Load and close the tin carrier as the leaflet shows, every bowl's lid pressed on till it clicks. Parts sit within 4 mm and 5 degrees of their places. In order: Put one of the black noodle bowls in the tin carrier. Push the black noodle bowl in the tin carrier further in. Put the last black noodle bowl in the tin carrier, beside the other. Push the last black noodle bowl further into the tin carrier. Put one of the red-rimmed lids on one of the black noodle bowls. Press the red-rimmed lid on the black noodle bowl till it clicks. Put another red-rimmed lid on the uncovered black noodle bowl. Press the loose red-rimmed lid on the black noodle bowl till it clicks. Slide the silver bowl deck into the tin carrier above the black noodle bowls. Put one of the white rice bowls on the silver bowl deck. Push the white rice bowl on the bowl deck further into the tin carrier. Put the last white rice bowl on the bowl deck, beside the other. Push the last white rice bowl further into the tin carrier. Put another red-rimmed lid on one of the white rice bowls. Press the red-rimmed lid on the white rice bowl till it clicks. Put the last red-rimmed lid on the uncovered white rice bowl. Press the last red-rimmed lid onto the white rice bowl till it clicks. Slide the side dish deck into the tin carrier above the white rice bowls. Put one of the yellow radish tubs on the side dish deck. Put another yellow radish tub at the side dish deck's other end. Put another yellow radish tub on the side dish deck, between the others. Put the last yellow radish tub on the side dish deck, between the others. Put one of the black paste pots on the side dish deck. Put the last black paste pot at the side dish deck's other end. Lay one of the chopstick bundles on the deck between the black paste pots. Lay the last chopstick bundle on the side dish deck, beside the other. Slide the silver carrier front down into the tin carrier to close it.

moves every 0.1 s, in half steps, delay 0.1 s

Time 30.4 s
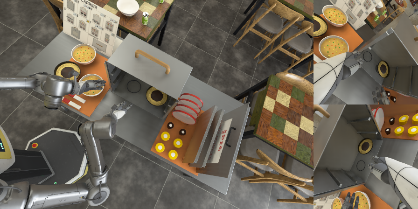C569 R472700329459537583573568506038t530604601i529655605m505662615r481656605e462721218 L462700338590536476508432427039t530396601i529345605m504334610r481343605e371728357

R421534569500502500500 L423534569e407534542
R425534565 L425534567500502500500e405530536
R437528553500502500500 L439528555500502500500e418522527
R455520537 L457520539
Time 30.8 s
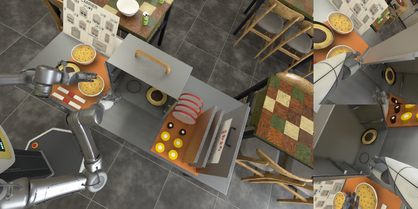C569 R457707343460537584573568505038t530604601i529655605m505662615r481656605e456727230 L447707352590536474506432427039t530396601i529345605m504334610r481343605e352736365

R476510518 L476508518
R490502504 L492502504
hold
hold
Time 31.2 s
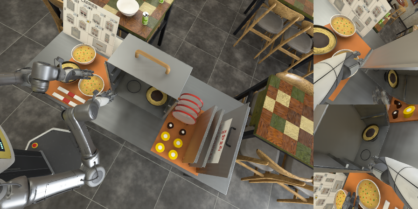C569 R452709347460536584573568505038t530604601i529655605m505662615r481656605e453730235 L442709356589536474506432427039t530396601i529345605m504334610r481343605e344738368

hold
hold
R500500498
L500500498
hold
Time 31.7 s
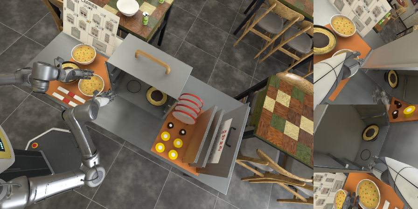C569 R452709347460536584573568505038t530604601i529655605m505662615r481656605e453730235 L442709356589536474506432427039t530396601i529345605m504334610r481343605e344738368

hold
hold
B500498502
B499493507
B497485515
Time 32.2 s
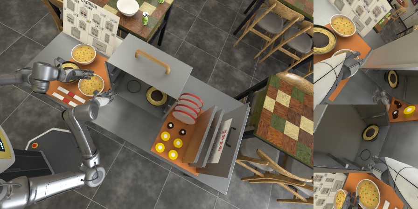C569 R452710347460536584573568505038t530604601i529655605m505662615r481656605e453730235 L442709356590536474506432427039t530396601i529345605m504334610r481343605e344738367

B496477524
B495469533
B494462541
B493454548
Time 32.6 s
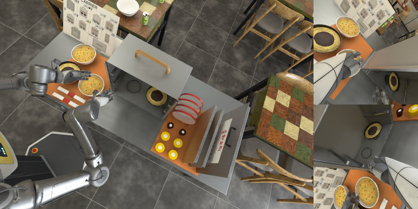C569 R450709347454536581573568511038t530604601i529655605m505662615r481656605e458730235 L439709354591536481512432427039t530396601i529345605m504334610r481343605e341738360

B493448554
B492442560
B492437566
B492433570
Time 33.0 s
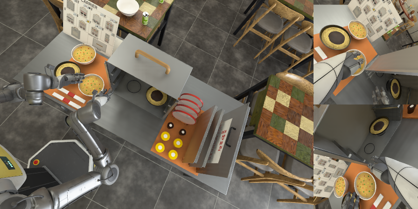C569 R445710345441537572570568522038t530604601i529655605m505662615r481656605e470730236 L434709351593536496523432430039t530396601i529345605m504334610r481343605e335738342

B492430573
B491428576
B491426578
B491425578
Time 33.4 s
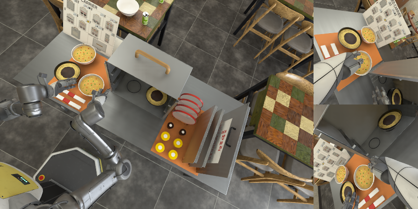C569 R439710342427536558564568537038t530604601i529655605m505662615r481656605e487730240 L427709345592536516538432437039t530396601i529345605m504334610r481343605e333738316

B491426577
B491427576
B492429574
B492433571
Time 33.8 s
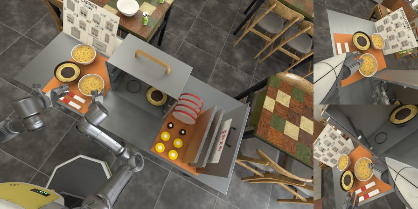C569 R434709337416536541554568550038t530604601i529655605m505662615r481656605e503730248 L421709337586536536551432447039t530396601i529345605m504334610r481343605e336738288

B492438566
B492442561
B493447555
B494454548
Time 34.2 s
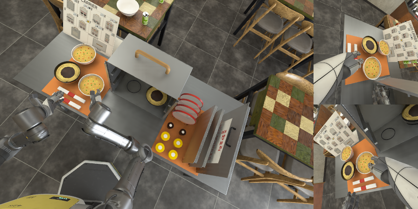C569 R431709332410536525544568559038t530604601i529655605m505662615r481656605e515730258 L418709330578536551560432457039t530396601i529345605m504334610r481343605e344738265

B494461541
B495469533
R496498498 B496476525
B497484516
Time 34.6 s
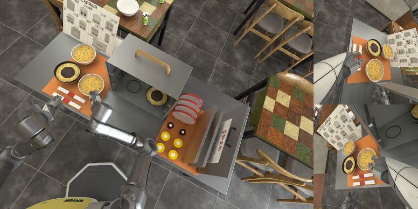C569 R430709329408536515537568564038t530604601i529655605m505662615r481656605e522730266 L417709326572536559564432464039t530396601i529345605m504334610r481343605e351738252

B499492508
hold
hold
hold
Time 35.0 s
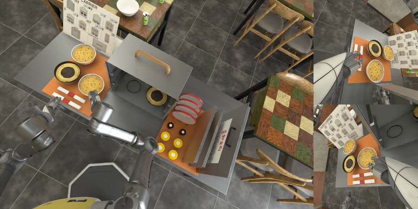C569 R429710329408536512535568564038t530604601i529655605m505662615r481656605e524730268 L417709325570536561565432465039t530396601i529345605m504334610r481343605e353738249

hold
hold
hold
hold
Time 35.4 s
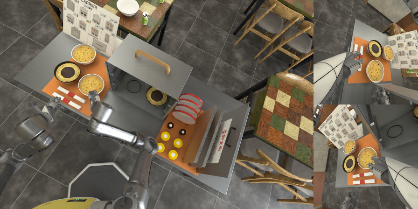C569 R429709329408536513535568564038t530604601i529655605m505662615r481656605e524730268 L417709325570536561565432465039t530396601i529345605m504334610r481343605e353738249

R490500516 L488500516
R479504536 L479504536500502500500
R465508561500502500500 L465508563
R455508579500504500500 L453510579500502500500e468478513
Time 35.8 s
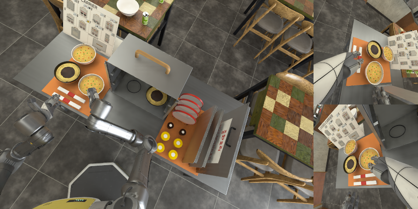C569 R427710334408536512535568564038t530604601i529655605m505662615r481656605e522729270 L414710330571536560564432465039t530396601i529345605m504334610r481343605e352737249

R452508587 L448510589500502500500e466472519
R450510589500504500500 L446510591500504500500e470470521
R452510589 L448510591e478470524
R450510591502506500500 L448510593e482468526
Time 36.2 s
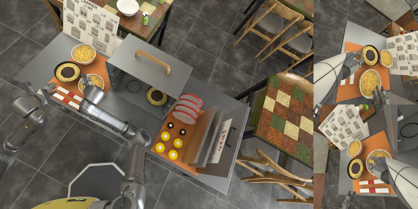C569 R416713353408536513536568563038t530604601i529655605m505662615r481656605e512724277 L404713349573537558563432463039t530396601i529345605m504334610r481343605e346732252

R450510591 L448510593502500500500
R450510591502506500500 L448508593502502502500
R452510587e445436543 L448510591500502502500
R455508583500506500500e449426543 L452508587
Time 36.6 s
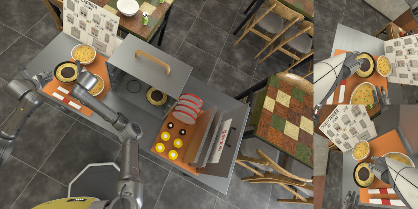C569 R405715372408536515537568563038t530604601i529655605m505662615r481656605e499715285 L393715369574537556563432462039t530396601i529345605m504334610r481343605e343725258

R467506569e451438533 L463506569502500500500
R477502546502506498500e452458519 L475502546
R488500522 L484500522
R496496508 L494496508
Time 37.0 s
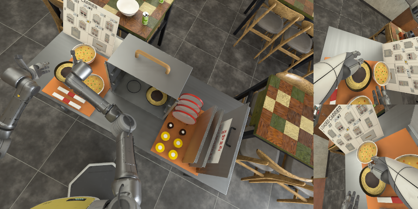C569 R398717385409537517539568562038t530604601i529655605m505662615r481656605e490703291 L386717382575536555562432461039t530396601i529345605m504334610r481343605e343719264

hold
L502498500
hold
hold
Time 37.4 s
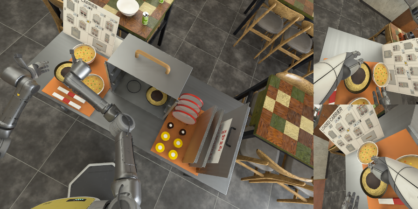C569 R398717386409537518540568562038t530604601i529655605m505662615r481656605e488702292 L385717383574536556562432461039t530396601i529345605m504334610r481343605e343718265

hold
hold
L504496496
R504496496 L506496496
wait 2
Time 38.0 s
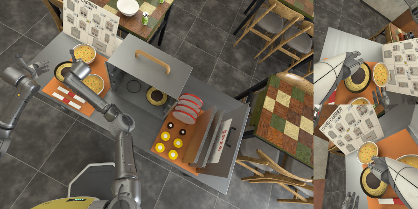C569 R398717386409537518540568562038t530604601i529655605m505662615r481656605e488702292 L385717382574536556562432461039t530396601i529345605m504334610r481343605e343718265

hold
R502498498
L502498500 B499501499
R504498500 L502498502 B498504498
R504498504500498502500 L504496502 B496506496
R502496506 L502496504500498500500 B495509495
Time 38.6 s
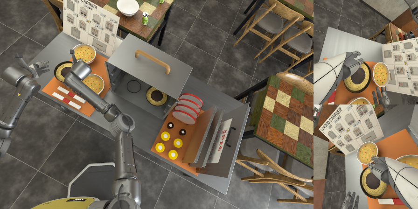C569 R399717386409537519540568562038t530604601i529655605m505662615r481656605e488702291 L386717383574536556562432461039t530396601i529345605m504334610r481343605e343718265

R502496506500498500500 L504496506 B494511494
R504496506500496498500 L504496506500496500500 B494512493
R504500510 L504498508500496500500 B493513493
R506498510500498500500 L506498508500496500500 B492513493
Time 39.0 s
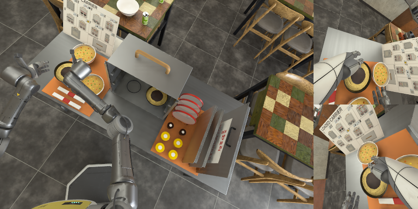C569 R398717386409537518540568562038t530604601i529655605m505662615r481656605e485700289 L385717383575536556562432461039t530396601i529345605m504334610r481343605e342717265

R504498508500498500500 L506498508 B492513493
R504496506 L504498504500498500500 B493512493
R506498506500498500500 L504496504500498502500 B495510494
R506498506 L504498506 B496508495
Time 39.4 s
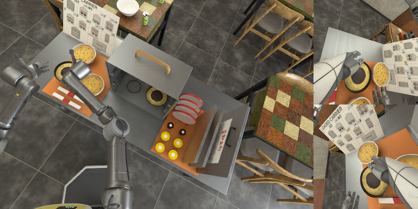C569 R398717385409537518540568562038t530604601i529655605m505662615r481656605e481698285 L385717382575536556562432461039t530396601i529345605m504334610r481343605e340717265

R506498504500498500500 L506498504500498500500 B497506497
hold
hold
hold
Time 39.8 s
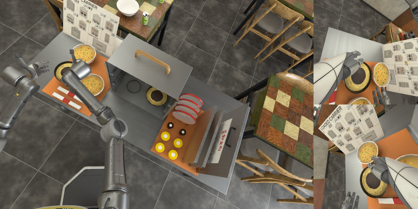C569 R398717386409537518540568562038t530604601i529655605m505662615r481656605e479697284 L385717382575537556562432461039t530396601i529345605m504334610r481343605e340716266

hold
hold
hold
hold
hold
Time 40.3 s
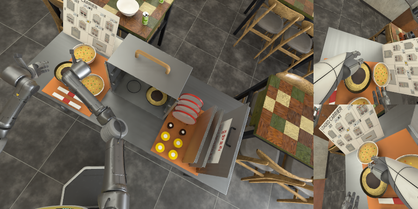C569 R398717385409537518540568562038t530604601i529655605m505662615r481656605e479697284 L385717382575537556562432461039t530396601i529345605m504334610r481343605e340716265

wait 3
R502512496500498500500 L506510496500498500500
R502526496500494500500 L510526496500494500500
R502544498500494502500 L512544496500494500500
R502552498500494502500 L510552498500494500500
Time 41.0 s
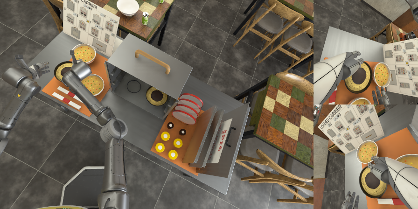C569 R398720385409537516539568563038t530604601i529655605m505662615r481656605e479697284 L386720382574537557563432462039t530396601i529345605m504334610r481343605e341718265

R500552496 L508552498
R498544494502498500500 L506544498502496500500
R498530494 L506532496
R494518494 L510518498
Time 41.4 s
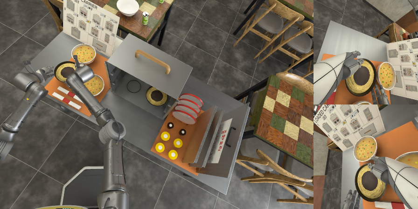C569 R397730385408536513536568564038t530604601i529655605m505662615r481656605e477701282 L387730383572537559564432464039t530396601i529345605m504334610r481343605e344723262

R486508490 L518506502
R480500488 L524500504
R482494490 L522496504e512488514
R484490492m499502497 L518490502r500500499
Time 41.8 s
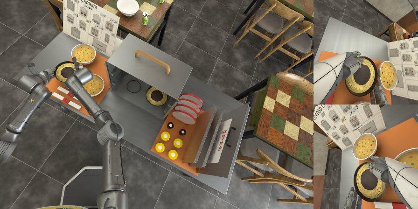C569 R395733385408537514536568564039t530604601i529655605m505664612r481656605e475702281 L390733383571536560564432464039t530396601i529345605m504334610r481343605e346724262

R486474492m499501498 L512474500r500502503
R490456492m500496503 L510456500m501503503r501503504
R494434492m500496503 L510434500m502504505
R496424490m500496503e504468518 L512422498m502504505r502504505
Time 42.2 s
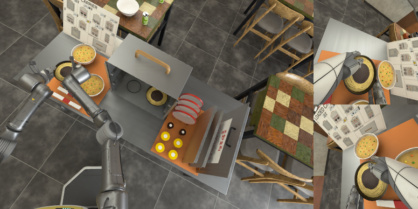C569 R393730384408538514538567564041t530604601i529655605m504668608r480657605e474700282 L391730384571537560565432465041t530396601i529345605m504332607r480339600e346722264

R500422486m501496503e514470516 L516422492r502504506
R508428480m501495503r501499501 L524430486m501505506r502506507
R529444465 L545444469502504498500m501506507
R551460447m501498499 L565460453r501506507e518502504
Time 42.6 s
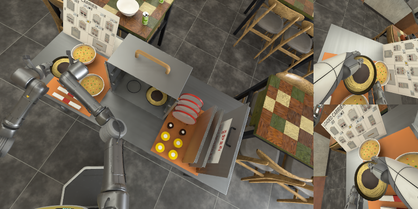C569 R395716383409538515538567564041t530604601i529655605m504667608r481657604e479697284 L393716382570537560565433466040t530396601i529345605m505332608r481340601e346717267

R571474433 L583474436m501505506r501507507
R579480425500498504500m500500499 L593482428500504498500r501507507
R583486422m500499501 L595486424m500504504
R583486422500498502500 L595486426502506498500e542522491
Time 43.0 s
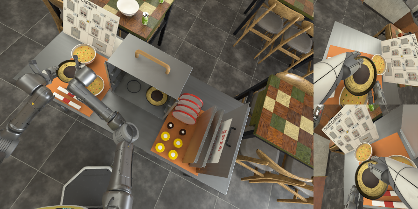C569 R408711371409538516538567563040t530604601i529655605m505667606r480660601e496705280 L406711371571538560565433465039t530396601i529345605m505335611r481344605e351720266

R581488423m500498503r501495506 L595486426m500503503e542518493
R581488423498498504500r502495507e585526458 L593488424r501505506e548516493
R581486423m500498504r502494507e585522454 L593488424500504498500e552516493
R581488425500498502500r502493508e581518451 L595490426m500502502r501506507e556514493
